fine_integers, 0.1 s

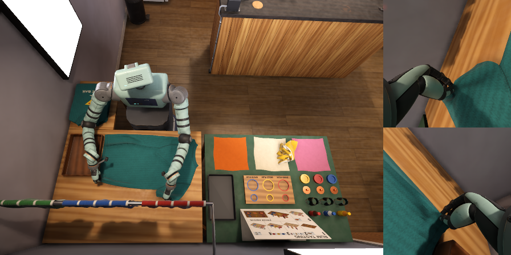R 580 -275 48, 12 0 -99, 99 1 12, 0, tips 15 37 102, 18 48 105, 3 46 104. L 688 194 75, 18 15 -97, -91 41 -11, 0, tips 15 -38 103, 19 -49 106, 4 -42 103. Base. Camera 761 280 1495, -37 3 -93, -2 100 4
57967,-27486,4770,21511,21690,1360,0,1547,3682,10217,1848,4840,10550,306,4578,10445,68806,19359,7462,-15872,24283,401,0,1530,-3847,10264,1881,-4892,10616,391,-4227,10277,0,0,0

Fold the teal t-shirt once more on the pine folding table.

57391,-27423,5406,21367,21550,1569,0,1720,6039,8897,1595,2661,9445,384,3731,9963,67357,19372,9896,-16866,23809,-113,0,1430,-4847,9864,1681,-3592,10116,391,-4127,10277,17,0,0
